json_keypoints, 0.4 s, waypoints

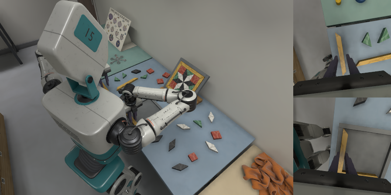R 274 -42 44, 0 0 -100, 94 -35 0, 20. L 401 327 47, 0 0 -100, 94 -35 0, 35. Camera -171 -483 927, 54 40 -74, 57 -82 -2
{"right": {"points": [275.0, -41.8, 163.5, 255.4, -34.9, 43.6, 293.3, -49.0, 43.4]}, "left": {"points": [402.0, 327.7, 166.6, 427.0, 317.9, 46.5, 376.0, 337.1, 46.7]}}

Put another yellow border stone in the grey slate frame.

{"right": {"points": [273.3, -43.2, 157.5, 256.6, -37.3, 37.6, 288.8, -49.3, 37.4]}, "left": {"points": [401.9, 327.5, 166.5, 427.3, 317.6, 46.5, 376.3, 336.9, 46.5]}}
